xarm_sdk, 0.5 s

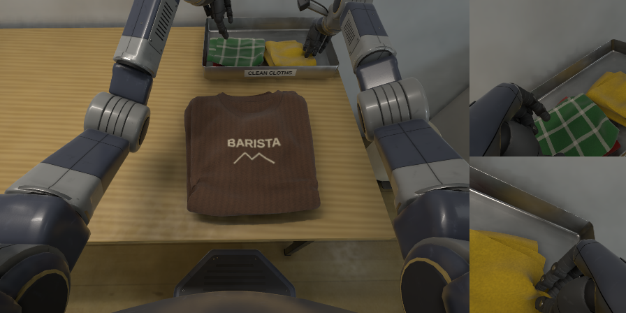R 782 -239 829, 1 17 -98, 98 -18 -3, 2, tips 13 33 124, 22 50 126, 1 50 126, -13 47 122, -27 49 109. L 725 20 947, 4 -30 -95, -98 19 -10, 29, tips 15 -16 125, 15 -78 126, 7 -43 74, -10 -40 66, -21 -39 59. Base. Head 0 60. Camera 101 0 1320, 49 0 -87, 0 -100 0
right.set_servo_cartesian([782.3, -239.1, 829.4, -178.5, -9.8, 79.1])
right.set_gripper_position(19)
right.move_thumb(13.3, 32.9, 124.1)
right.move_index(21.5, 50.2, 125.6)
right.move_middle(1.4, 49.7, 126.1)
right.move_ring(-12.7, 46.8, 121.8)
right.move_little(-27.3, 49.3, 109.4)
left.set_servo_cartesian([725.5, 19.6, 947.5, -173.9, -16.9, -102.8])
left.set_gripper_position(260)
left.move_thumb(15.1, -16.1, 124.6)
left.move_index(15.0, -77.7, 125.6)
left.move_middle(6.5, -43.3, 74.4)
left.move_ring(-9.7, -39.9, 65.9)
left.move_little(-21.0, -39.1, 59.5)
base.move(0.0, 0.0, 0.0)
head.move(0.0, 60.2)

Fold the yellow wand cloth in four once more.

right.set_servo_cartesian([776.2, -236.4, 857.1, -181.7, -8.3, 79.6])
right.set_gripper_position(0)
right.move_thumb(20.3, 73.8, 104.1)
right.move_index(18.0, 25.9, 113.5)
right.move_middle(5.0, 35.3, 118.5)
right.move_little(-28.0, 50.0, 109.4)
left.set_servo_cartesian([725.6, 19.2, 947.5, -173.9, -16.8, -102.8])
left.move_thumb(15.2, -15.8, 124.5)
left.move_index(15.1, -78.1, 125.7)
left.move_middle(6.5, -43.4, 73.8)
left.move_ring(-9.7, -40.0, 65.7)
left.move_little(-21.6, -39.3, 59.3)
base.move(0.1, 0.0, 0.0)
head.move(-0.1, 60.2)
